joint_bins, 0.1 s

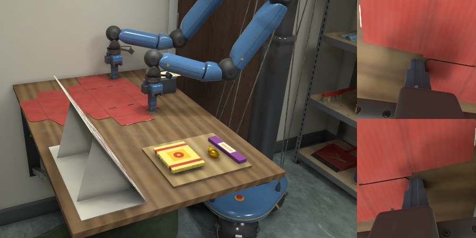R joints 16 29 72 0 -101 -21, 585 -357 12, 0 0 -100, 10 -99 0, 0. L joints -19 23 81 0 -105 25, 544 53 12, 0 0 -100, 10 -99 0, 0. Torso joints 645. Base. Camera 1133 1492 738, -40 -80 -44, -90 42 5

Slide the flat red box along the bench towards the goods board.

129 128 131 131 124 128 0 129 126 134 131 127 128 0 128 128 128 128
